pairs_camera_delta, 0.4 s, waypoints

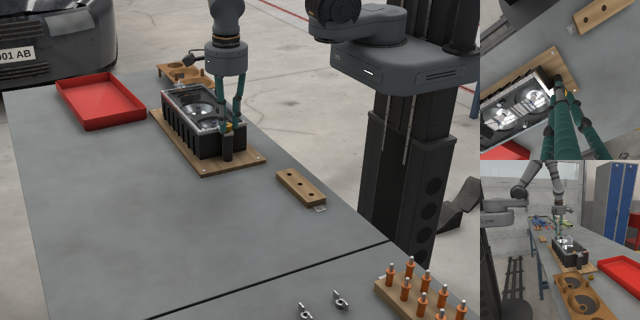R -33 -90 1317, -1 88 48, 60 38 -70, 25. Base. Camera 667, 0 -88 -48

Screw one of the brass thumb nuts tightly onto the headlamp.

position x=+2 y=-1 z=-1 rotation rx=-0.1 ry=+1.2 rz=+0.1 grip=+10 | base forward=+0 left=+0 turn_left=+0.0
